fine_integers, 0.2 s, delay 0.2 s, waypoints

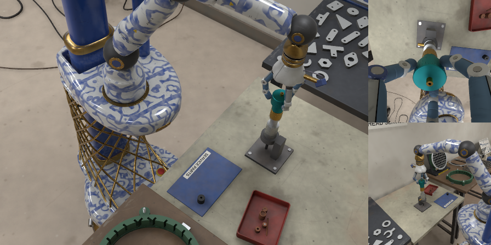R 486 276 271, -1 0 -100, -15 -99 0, 49, tips 0 -32 146, 30 9 146, -24 24 146. Base. Camera 983 -475 1213, -49 39 -78, 60 80 2
48611,27639,27065,31319,-2387,-102,4908,0,-3224,14564,3021,920,14571,-2418,2360,14624,0,0,0

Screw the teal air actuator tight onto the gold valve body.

48552,27572,29413,31332,-2626,-108,8143,0,-4949,14666,4454,2408,14583,-4133,2536,14633,21,11,3
